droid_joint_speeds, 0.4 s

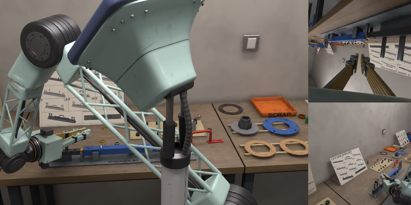R joints -35 45 111 -74 84 -24, 747 112 134, 38 -90 -21, 92 39 0, 11. Torso joints 17. Base. Camera -490 549 869, 77 -48 -42, -53 -85 0

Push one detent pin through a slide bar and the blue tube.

[0.34, 0.00, -0.80, 1.10, 0.18, -0.49, 0.81, 0.000, 0.000, 0.000, 0.000]
